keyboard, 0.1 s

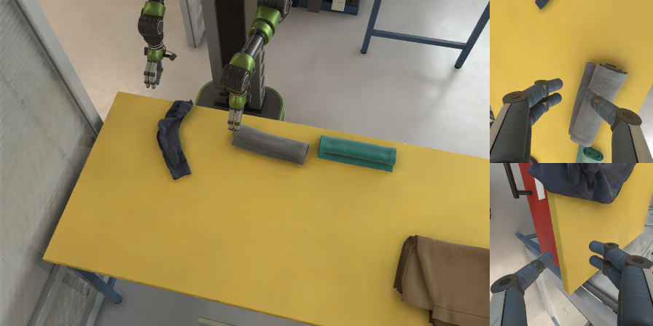R -406 1466 1155, -16 75 -64, -17 -66 -73, 50, tips 0 -34 145, 12 33 147, -12 33 147. L -74 1385 900, -9 93 -36, 22 37 90, 26, tips 0 22 146, 12 -20 147, -12 -21 147. Base. Camera 2328, -3 88 47, 100 3 0

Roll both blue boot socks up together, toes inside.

R> d5 f2 k1 x1 L> x1
